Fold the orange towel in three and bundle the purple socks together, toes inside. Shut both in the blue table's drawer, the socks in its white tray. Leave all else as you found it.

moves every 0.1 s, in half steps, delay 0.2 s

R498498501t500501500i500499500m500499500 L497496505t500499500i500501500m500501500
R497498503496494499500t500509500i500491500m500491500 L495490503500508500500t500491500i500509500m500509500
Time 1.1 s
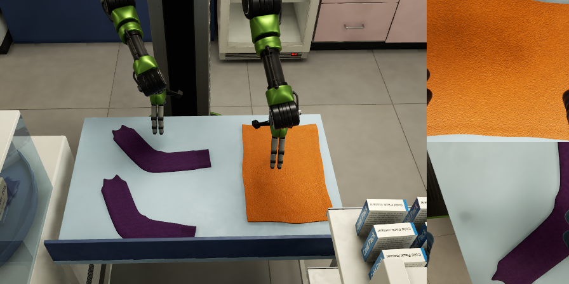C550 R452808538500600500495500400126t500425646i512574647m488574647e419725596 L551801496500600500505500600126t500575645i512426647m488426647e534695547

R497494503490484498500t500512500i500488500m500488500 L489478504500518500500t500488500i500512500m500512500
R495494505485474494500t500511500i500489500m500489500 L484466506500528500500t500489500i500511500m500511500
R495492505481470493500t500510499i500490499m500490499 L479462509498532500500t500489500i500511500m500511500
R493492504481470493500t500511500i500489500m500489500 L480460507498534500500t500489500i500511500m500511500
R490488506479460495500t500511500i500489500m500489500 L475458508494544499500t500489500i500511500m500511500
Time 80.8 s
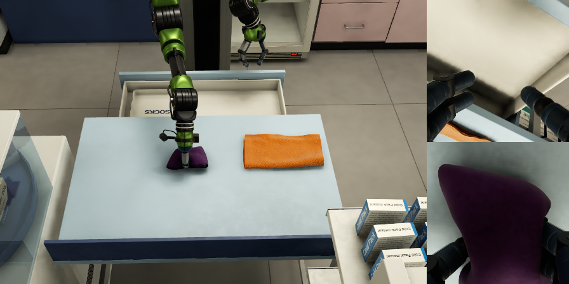C550 R476827502500600500500500600019t500481646i512518647m488518647e459752602 L539812618495590456591523536045t500532646i512469647m488469647e566771712

Rt500514494i500489496m500488496
R499498502t500508497i500493498m500493498
R499488502t500505499i500495499m500495499
R499476502t500504499i500496499m500497499
R497456505t500503499i500497499m500497499
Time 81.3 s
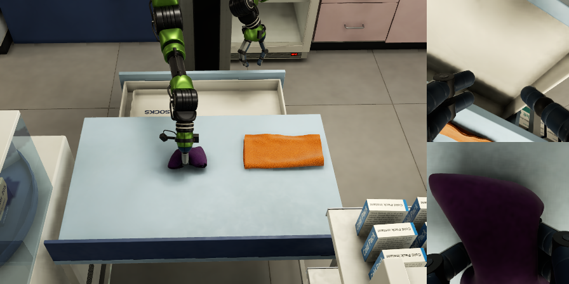C550 R476827502500600500500500600006t500490643i512513645m488513645e459752602 L539812618495590456590523536045t500532646i512469647m488469647e566771712

R496440511t500502500m500498500
R489428524t500501500i500499500m500499500
R483424539t500500501m500499500
R474422554m500499500
R472426562i500499500
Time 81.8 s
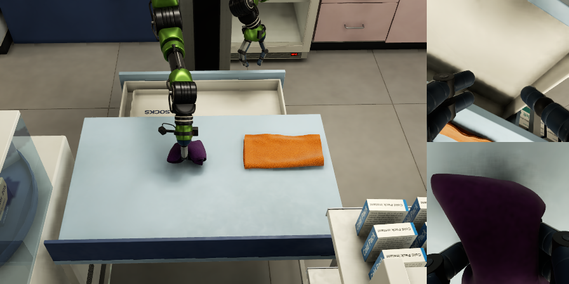C550 R475817504500600500500500600009t500488645i512513646m488514646e457756608 L539812618495590456591523536045t500532646i512469647m488469647e566771712

R480448548
R489472528
Rt500501500
R499498502 L500500500
hold
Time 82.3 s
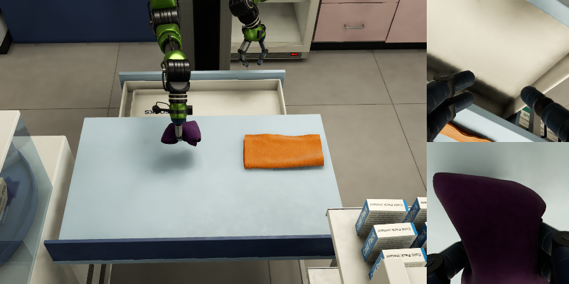C550 R471805513500600500500500600010t500487646i512514647m488515647e455762615 L539812618495590456591523536045t500532646i512469647m488469647e566771712

hold
hold
hold
R480500539500516500500
R461502577498530499500
R445504609500542500500
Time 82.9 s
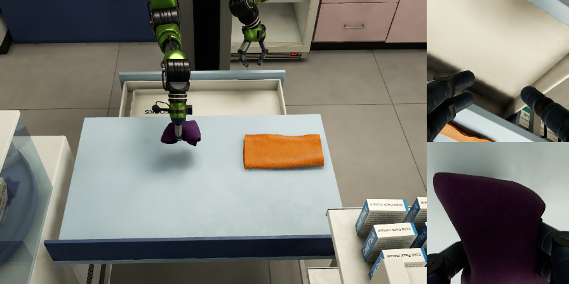C550 R471805513500600500500500600011t500487646i512514647m488515647e455762616 L539812617495590456591523536045t500532646i512469647m488469647e566771711

R441500616500544500500
R440500618500546500500
R441502616500546500500
R441504616502546501500
R441504616502544501500
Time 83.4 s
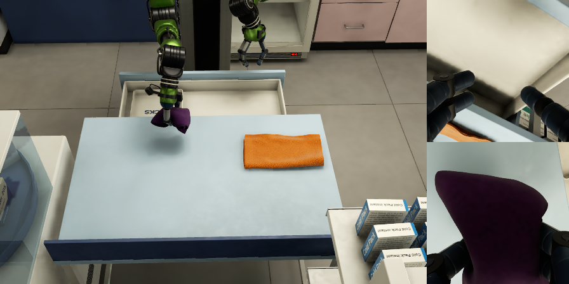C550 R460806536500600499530501595011t500487646i512514647m488515647e450772638 L539812618495590456591523536045t500532646i512469647m488469647e566771711

R441504616502544501500
R441504616502546501500
R441502616502546501500
R441504616502546501500
R441504616500544500500
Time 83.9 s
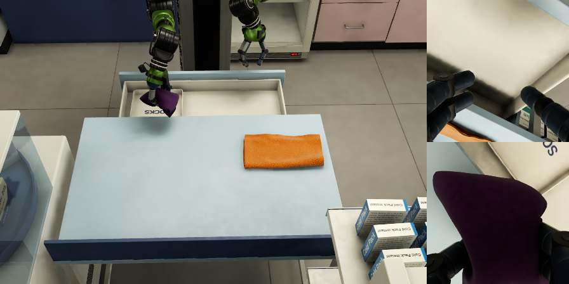C550 R447807563500600499562501578010t500487646i512514647m488515647e446775659 L539812618495590456591523536045t500532646i512469647m488469647e566771711

R445508614500544500500
R450520605502538501500
R458538595502532501500
R469562579502522501500
R481584563500514500500
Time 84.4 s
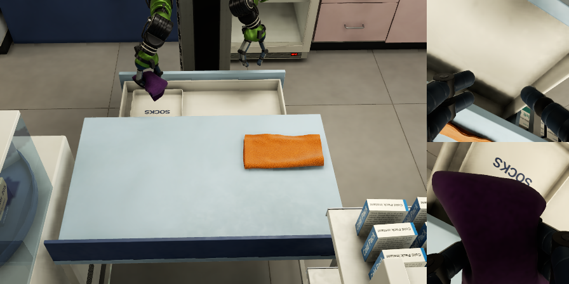C550 R436810586500600499583500556010t500487646i512514647m488515647e444773680 L539812618495590456591523536045t500532646i512469647m488469647e566771711

R491602545
R496614532
R498618520
R500618512
R502612505500500500500
